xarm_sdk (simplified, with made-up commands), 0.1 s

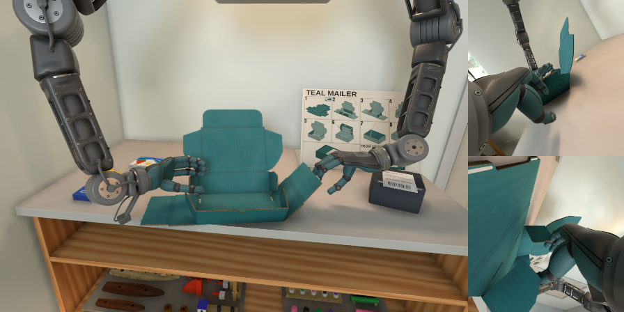R 136 -153 78, -20 97 -16, -98 -18 11, 63, tips 16 7 124, 21 86 125, 4 83 125, -13 84 122. L 65 172 60, 10 -56 -82, -15 81 -57, 46, tips 15 -16 125, 21 -76 125, 4 -77 125, -12 -77 122. Base. Camera 738 14 387, -92 -12 -36, -14 99 2
right.set_servo_cartesian([135.5, -153.2, 78.4, 146.5, 79.0, -112.6])
right.set_gripper_position(558)
right.move_thumb(15.8, 6.7, 124.2)
right.move_index(21.3, 86.3, 125.1)
right.move_middle(3.7, 83.1, 125.2)
right.move_ring(-12.7, 83.7, 121.9)
left.set_servo_cartesian([65.5, 171.9, 60.3, -145.4, 0.0, -169.7])
left.set_gripper_position(403)
left.move_thumb(14.8, -16.3, 124.8)
left.move_index(21.0, -76.5, 125.5)
left.move_middle(4.0, -77.2, 125.1)
left.move_ring(-12.1, -77.4, 121.6)
base.move(0.0, 0.0, 0.0)

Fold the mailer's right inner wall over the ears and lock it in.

right.set_servo_cartesian([135.4, -152.8, 77.8, 147.1, 79.3, -112.0])
right.set_gripper_position(540)
right.move_thumb(16.3, 8.2, 124.2)
right.move_index(22.7, 83.8, 125.6)
right.move_middle(3.7, 83.0, 125.0)
right.move_ring(-12.8, 83.5, 121.9)
left.set_servo_cartesian([65.3, 172.1, 60.3, -145.4, 0.0, -169.7])
left.set_gripper_position(409)
left.move_thumb(14.9, -16.3, 124.8)
left.move_middle(4.0, -77.8, 125.3)
left.move_ring(-12.1, -77.3, 121.6)
base.move(0.0, -0.1, 0.0)
